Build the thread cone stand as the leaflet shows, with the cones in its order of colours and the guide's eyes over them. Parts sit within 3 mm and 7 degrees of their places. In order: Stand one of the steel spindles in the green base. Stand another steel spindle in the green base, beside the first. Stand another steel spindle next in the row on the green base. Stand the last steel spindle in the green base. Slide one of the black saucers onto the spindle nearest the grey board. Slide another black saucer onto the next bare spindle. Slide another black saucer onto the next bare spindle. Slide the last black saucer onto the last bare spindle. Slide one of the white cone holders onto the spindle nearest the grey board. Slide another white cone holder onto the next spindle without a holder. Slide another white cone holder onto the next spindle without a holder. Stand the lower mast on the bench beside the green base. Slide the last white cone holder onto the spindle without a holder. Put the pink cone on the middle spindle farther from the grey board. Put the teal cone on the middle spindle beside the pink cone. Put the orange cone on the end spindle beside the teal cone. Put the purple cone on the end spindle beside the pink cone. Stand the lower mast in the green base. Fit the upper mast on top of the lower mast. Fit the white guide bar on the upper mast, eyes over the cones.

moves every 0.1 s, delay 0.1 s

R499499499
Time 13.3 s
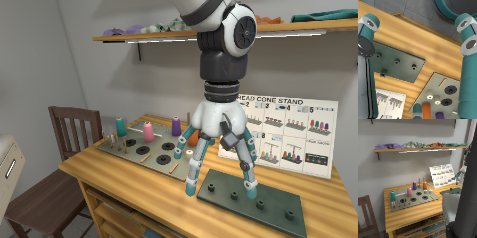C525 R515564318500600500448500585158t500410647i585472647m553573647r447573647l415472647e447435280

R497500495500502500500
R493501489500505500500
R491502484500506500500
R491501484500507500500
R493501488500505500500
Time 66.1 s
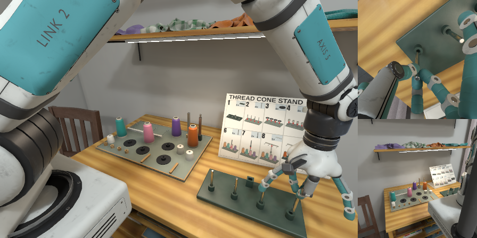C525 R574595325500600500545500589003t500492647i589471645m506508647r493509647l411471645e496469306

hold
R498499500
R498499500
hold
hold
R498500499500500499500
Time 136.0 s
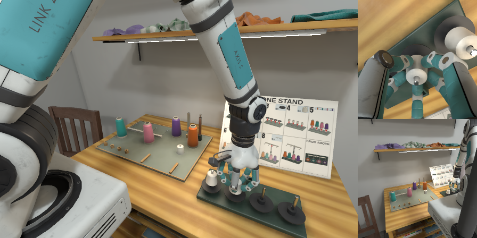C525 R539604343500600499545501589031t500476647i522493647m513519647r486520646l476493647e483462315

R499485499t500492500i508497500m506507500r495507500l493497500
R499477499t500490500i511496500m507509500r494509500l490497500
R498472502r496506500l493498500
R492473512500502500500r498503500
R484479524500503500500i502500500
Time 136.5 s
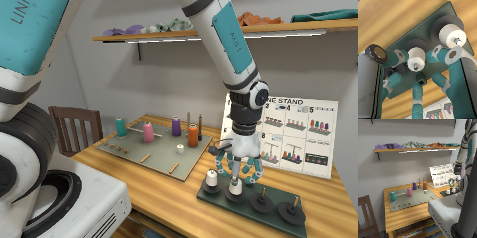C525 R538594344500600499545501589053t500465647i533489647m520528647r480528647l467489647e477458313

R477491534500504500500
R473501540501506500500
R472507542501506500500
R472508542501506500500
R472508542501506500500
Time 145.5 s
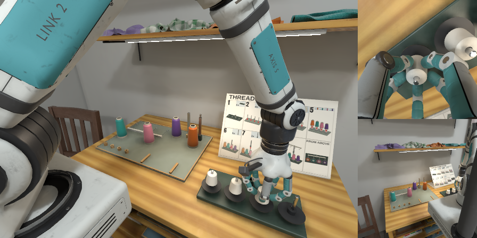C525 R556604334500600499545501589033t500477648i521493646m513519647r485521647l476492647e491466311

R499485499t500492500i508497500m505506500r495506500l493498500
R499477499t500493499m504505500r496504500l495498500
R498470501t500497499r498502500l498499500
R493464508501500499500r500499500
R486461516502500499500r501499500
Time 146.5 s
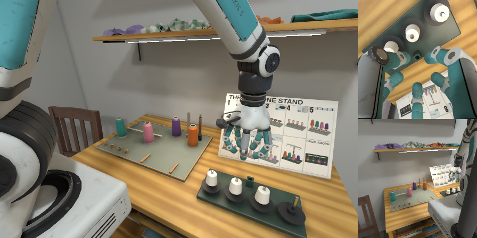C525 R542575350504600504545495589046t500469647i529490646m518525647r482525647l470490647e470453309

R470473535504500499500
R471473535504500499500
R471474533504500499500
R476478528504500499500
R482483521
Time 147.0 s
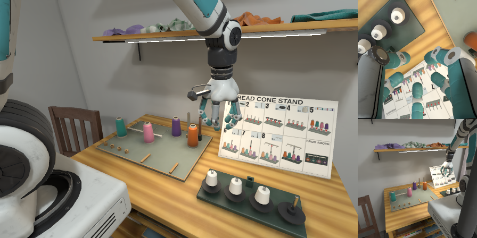C525 R527562369506599511545488589046t500469647i529490646m518525647r482525647l470490647e456448307

R491491511
R497497503
hold
R500499498501500500500
hold
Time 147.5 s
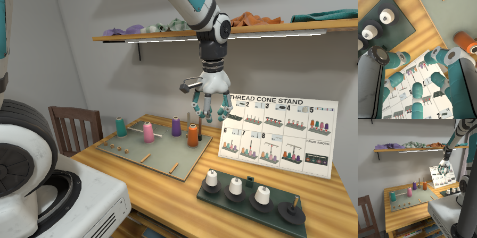C525 R523558374507599512545486588046t500469647i529490646m518525647r482525647l470490647e453447307

R500499499
hold
hold
R501500499
hold
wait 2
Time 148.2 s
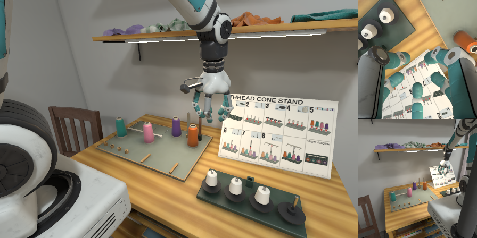C525 R524559374507599513545486588046t500469647i529490646m518525647r482525647l470490647e453447306

R500501498
R500505498e500505500
R500511499e500512500
R500516499e500518500
R500520499e500520500
R500525499e502522502
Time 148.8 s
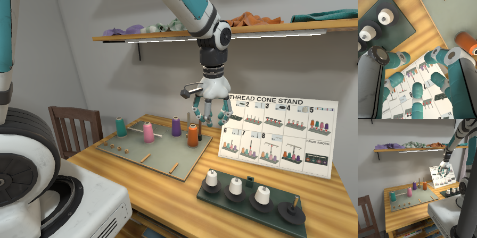C525 R524563374507599513545486588046t500469647i529490646m518525647r482525647l470490647e453452307

R500524499e501522501
R500522499e500522500
R499520499e500521500
R499519499e500520500
R500519499e500520500
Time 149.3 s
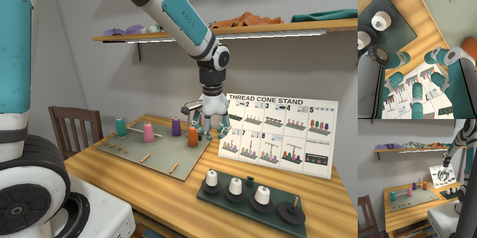C525 R524576374507599513545486588046t500469647i529490646m518525647r482525647l470490647e453464307

R500520499e500521500
R500520499e500521500
R500518499e500521500
R500519499e500521500
R500520499e500521500
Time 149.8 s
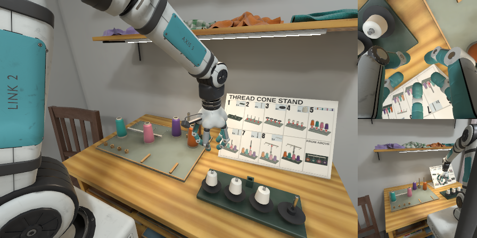C525 R524587374507599513545486588046t500469647i529490646m518525647r482525647l470490647e453475307

R500520499e500521500
R500520499e500521500
R500520499e500521500
R500519499e500521500
R500515499e498520499
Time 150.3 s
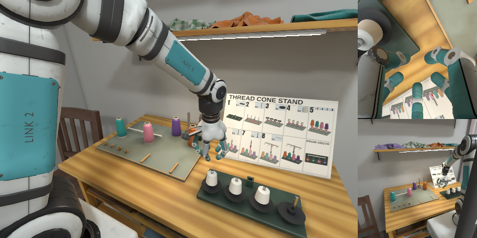C525 R524599374507599513545486588046t500469647i529490646m518525647r482525647l470490647e453486307

R500509499e498516498
hold
hold
hold
R499501499
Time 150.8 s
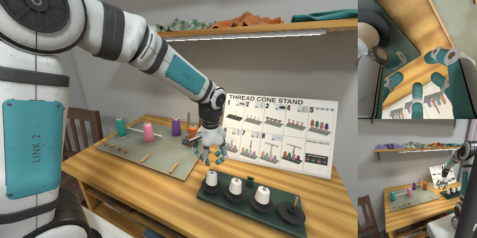C525 R524603374507599513545486588046t500469647i529490646m518525647r482525647l470490647e453492306

hold
R499500501t500502500i499500500m499498500r501499500l503501500
R496495511501500500500t500505500i496501500m497495500r503496500l506502500
R492490523502500499500t500505500
R487486536503500498500t500505500i496502500m497495500r503496500l505502500
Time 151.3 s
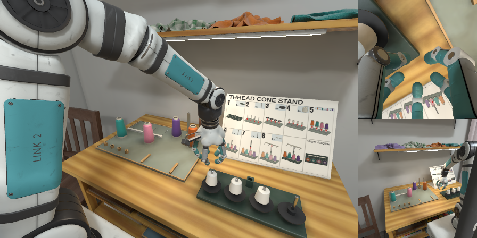C525 R523602376507599513545485588042t500471647i528491646m517524647r483524647l472491647e453492307

R484483544504500498500i496502500r502497500
R483481548504499499500t500503498i495502498m497496497r503496498l506502497
R483481548504499499500t500501500i499500500m499499500r501499500l501500500
R483482549504500498500i499500500
R483482549504500498500i500500501l499500501
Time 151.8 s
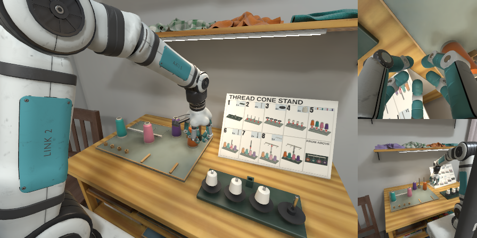C525 R515594399510598519544479587029t500477646i522493646m513518646r487519646l479493646e452493312

R482483548504500498500
R483483548504500498500
R485482548504500499500
R488482547503500499500
R494486541
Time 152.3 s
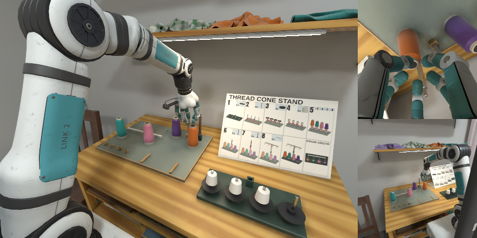C525 R506585426513596524543472586031t500477647i523493647m514519647r486520647l478493647e452497323

R500492532500500500500
R502496517
R501498504500500500500
hold
hold
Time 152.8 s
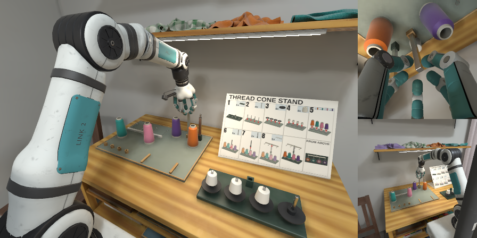C525 R504581440514596524543472586031t500477647i523493647m514519647r486520647l478493647e455502333

hold
hold
R501499498
R502499498
hold
hold
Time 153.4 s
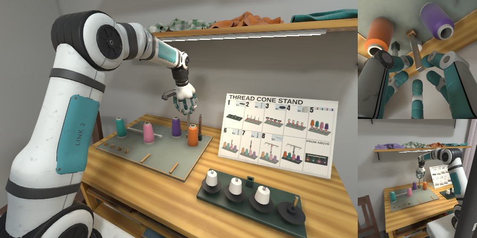C525 R504581440514596525543472586031t500477647i523493647m514519647r486520647l478493647e455502333

R500499499
hold
R501504500t500503500i497501500m497497500r502497500l504501500
R502513502t500505500i495501500m496495500r503496500l505502500
R504522504t500505500i495501500r503496500l506502500
R504527506t500505500i495502500m496495500r503495500l506502500
R504525505t500505500i495502500m499499499r501499500l506502500
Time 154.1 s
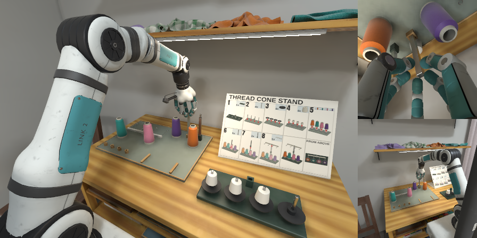C525 R505586442514596525543472586023t500481647i519494647m512515647r488516647l482494647e456503335

R503519504t500505500i495502500l506502499
R502510501t500505500i495502500l506502499
R501504500t500505500i494502500r502501499l506502500
Rt500505500i494502500l501500500
Rt500506499i494502499
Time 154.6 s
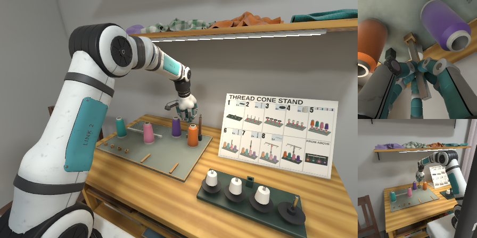C525 R506595444514596525543472586018t500488647i512496647m512514647r487516647l489497647e457506339

Rt500507499i494501501
Rt500504498i494501497m496497498r504496498l507501497
Rt500504497i492501495m495496497r505495497l508501496
hold
hold
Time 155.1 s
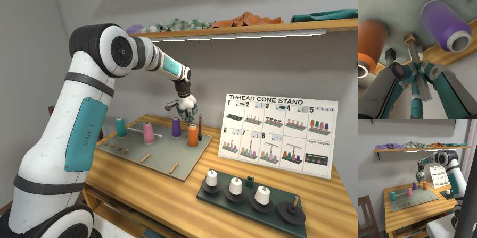C525 R506595444514596525543472586016t500491647i510498649m512514647r487516647l489498647e457506339

hold
hold
hold
Rt500503498i494501496
R500498499
hold
hold
Rl506501497
hold
Rt500503498
hold
hold
hold
hold
Ri494502497
hold
hold
Ri495501497
hold
hold
hold
Rt500502498
hold
Ri495502497
hold
hold
hold
hold
Rl505501497
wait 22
Rl505502498
hold
hold
Ri494501497
hold
Rl505501497
hold
hold
hold
hold
hold
Rt500501499i496501498m496498498r504498498l503501498
R501498499t500494500i504498499m499501499r501501499l496499499
Rt500486501i512496500m502506500r498505500l487496500
Rt500484500i515495500m503507500r498507500l484495500
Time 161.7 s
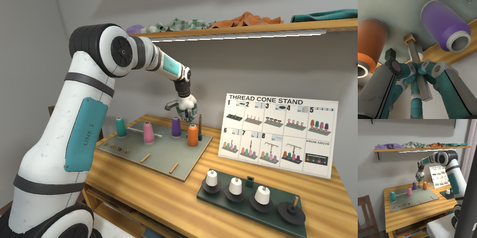C525 R506595444514596525543472586016t500489646i511498647m512514646r487514646l489498646e457506339

R500499499m503507501r498507501l488495501
Rt500495501r498504501
Rt500499500i503498500m501502500r499501500
Ri501499500
R501499499i500499500
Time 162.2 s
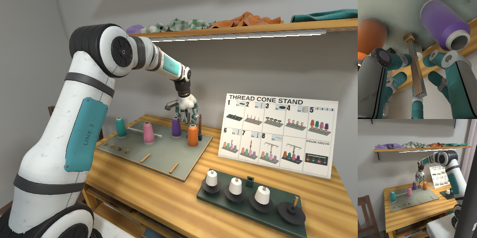C525 R506594444514596525543472586037t500473647i525493647m516521647r485522647l475493647e457506339

R501499501t500500501l501499500
R502499501t500500501
R502499501
hold
R501498500
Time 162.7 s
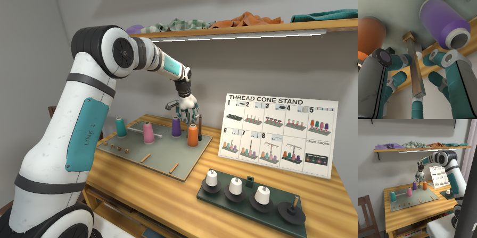C525 R507595445514596525543472586037t500474647i525492647m516521646r485521646l475492647e458507340

hold
R500499499
hold
hold
hold
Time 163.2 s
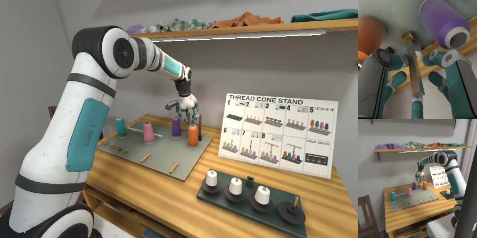C525 R507595445514596525543472586037t500474647i525492647m516521646r485521646l475492647e458507340

hold
hold
hold
R500499497t500502500i499500500m499499500r500499500l501501500
R499499495t500505500i495501500m497496500r502496500l505502500
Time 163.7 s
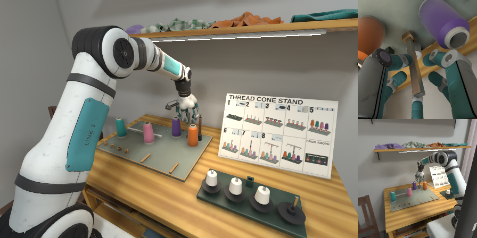C525 R507594445514596525543472586037t500474647i525492647m516521646r485521646l475492647e458507340

R499499495t500505500
Rt500506500i495501500m497496500r503496500l505501500
Rt500505500i495502500m497496500r503496500l505502500
R500499498t500505500i495502500m497496500r503496500l505502500
Rt500506500i495502500m497496500r503496500l505502500
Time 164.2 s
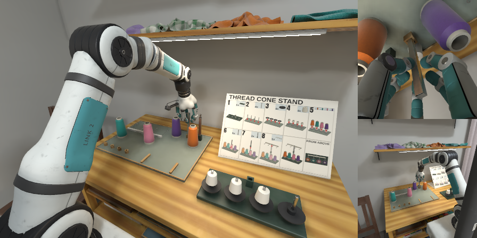C525 R507595444514596525543472586024t500481647i520494647m512517647r487517647l481494647e457506339

Rt500506500i495502500m497496500r503496500l506502500
Rt500506500i495502500m497496500r503496500l506502500
Ri494502500m497495500r504496500l506502500
Rt500500499i494502499m500499499r501500499l502500499
Rt500504497i496501497m497496497r503496497l505501497
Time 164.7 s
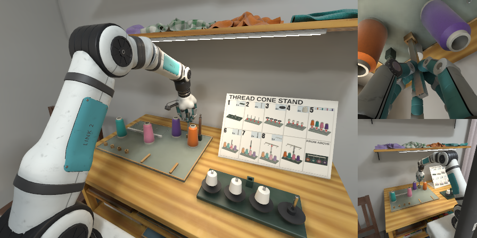C525 R507594444514596525543472586013t500488648i513496648m509513648r491513648l487496648e457506339

Rt500508495i492502494m494492494r505492494l509503494
Rt500511495i488503492m491489493r508488493l514504492
R501498499t500511495m491488493r508488493l514504492
R501491499
R500482499i488503493m492489492
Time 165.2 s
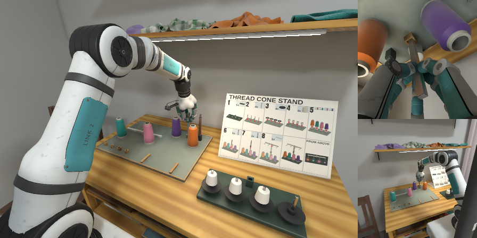C525 R507594444514596525543472586011t500489647i512497646m508512647r492512647l489497647e457506339

R500472498
R499468496
R492477482501500501500
R484493467502499501500
R480506457503499502500
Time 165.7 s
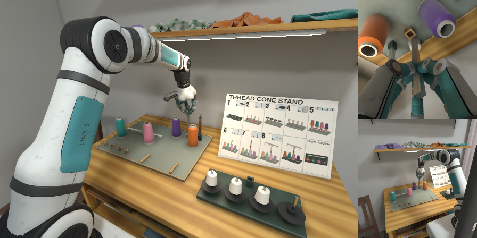C525 R505583441513596525543472586010t500488647i512497646m508511646r492511647l489497647e455503334

R482513453502499502500m494489494r506489493l513503492
R491508451501499503500
R502498452500498504500
R518484461498499504500
R531475470496500503500t500511494m496489494
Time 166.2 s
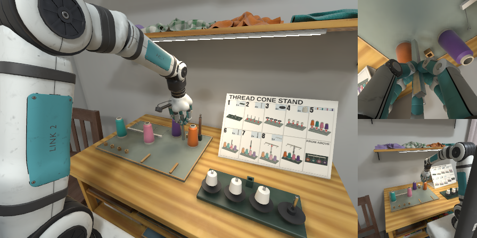C525 R499586417509595529543470586010t500488647i512496646m507511647r492511647l489497647e448493314

R540476476496500503500
R545482477497500502500
R547492476497500501500
R547499474
R546505472498501500500
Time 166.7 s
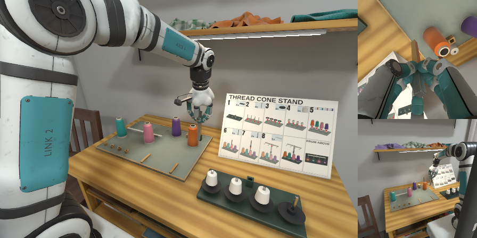C525 R519576403504597523543477587010t500488647i512496646m507511647r492511646l489497647e453493312

R544509471498501500500i487503493m497489494r505489494
R544511472498501499500
R543512472498501498500
R542513471498500498500
R542513471498500498500
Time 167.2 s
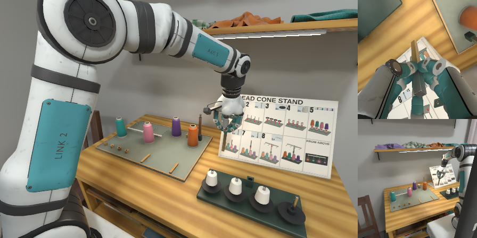C525 R544582389505598520544480587010t500488647i512496647m507511647r492511646l489497647e464497314

R543514471498501499500
R542514472498501499500m497489494r504489494l513502493
R542514472498501498500
R540513472498500498500
R534511476498500499500
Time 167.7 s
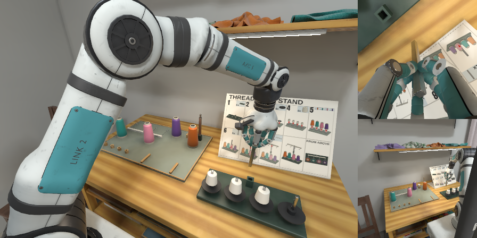C525 R567590373507598516545482588010t500488648i512496647m507511647r492511646l489497647e477503314

R525508482
R513503491499501499500
hold
R499498500500500499500t500512493i487504492m498489494r503490494
hold
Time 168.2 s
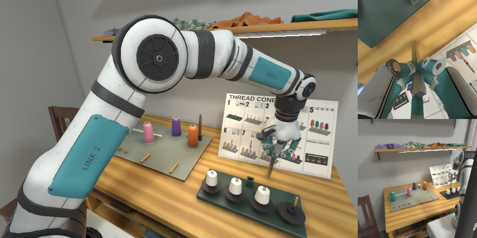C525 R579594366507599514545484588010t500488648i512496647m507511647r492511646l489497647e484507314

R499499499
hold
hold
hold
R498499500m498490495r503490495l514501492
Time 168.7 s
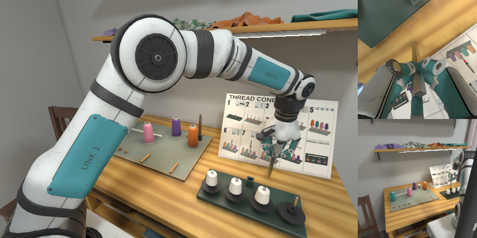C525 R579594366508599514545484588010t500488647i512496647m508511646r492510646l489497647e484507314

hold
hold
Rr504492495l514500492
hold
R500500500499500501500
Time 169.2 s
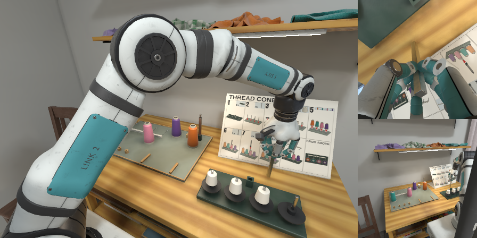C525 R578594366508599514545484588010t500488647i512496647m508511646r491510646l489497647e484507314

R500503501498500502500
R501505502498500502500
R500505501i486504492r505493496
R499502500
R499502499
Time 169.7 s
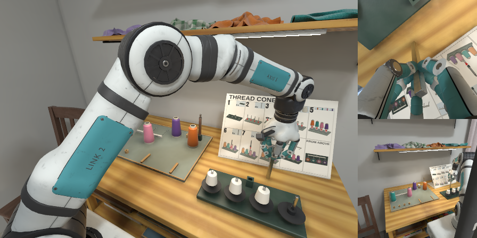C525 R579596367505599512545487588010t500489647i512496647m508511647r491510646l489497647e486509316

hold
Rt500512493m497490495l514499493
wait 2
R499500499t500506497i493502496m498495498r503497498l507499497
Rt500499500i499500500m500499500r500499500l500500499
Ri501500500m501500500r499500500l499500500
Rm501500500r499501500
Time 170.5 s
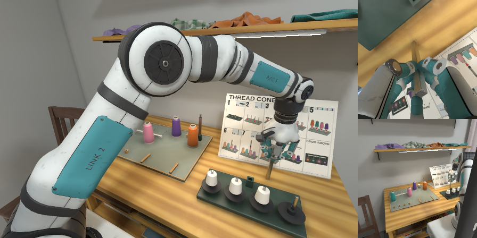C525 R579597366505599512545487588012t500487648i513496647m509511647r491510647l488497647e486509316

R499498500t500500499i501500499m501501499l500500499
R499496500t500499499r499501499l499500499
R499492499t500495499i504498499m503504499r497504499l495498499
R499488499t500491500i507497500m505507500r496507500l490496500
R499481499t500490500i510497500m506509500r495509500l489496500
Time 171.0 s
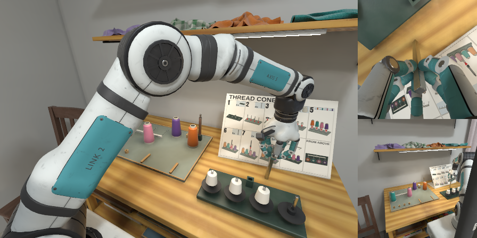C525 R579595366505599512545487588018t500484647i516495646m511514646r489513646l485496646e486509316

R499476500t500490500i511497500m506509500r494510500l489496500
R499471500t500490500i511497500m506509500r493510500l490497500
R498470498t500490500i510496501m506509501r493510501l490497501
R489477493500499500500t500493500r496506501
R477488488i503499500m502502500
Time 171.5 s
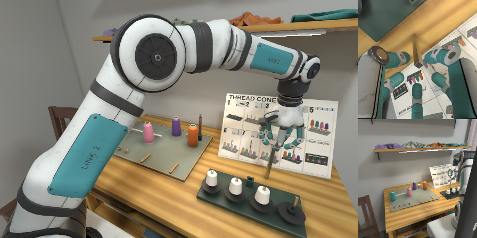C525 R578582366506599512545487588051t500468647i531490647m520527647r480527646l469490647e484507315

R468500484499498501500l498499500
R465510482
R465517482498498501500
R466518483498498501500
R472515486499498501500
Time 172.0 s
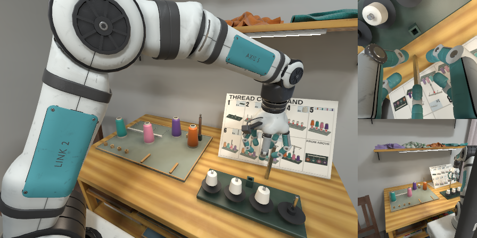C525 R561585357504599510542489590054t500465647i533489647m521528646r479529647l467489647e471498308

R480510489500498501500
R490505494
R496501497
R499500499
hold
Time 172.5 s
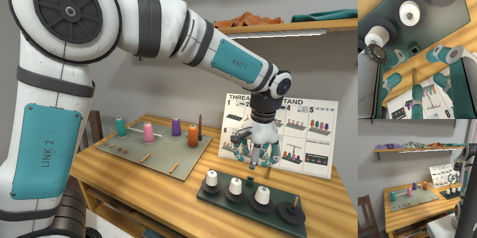C525 R554589354503599510540490591054t500465647i533489647m521528646r479529647l467489647e465495305

hold
hold
hold
hold
hold
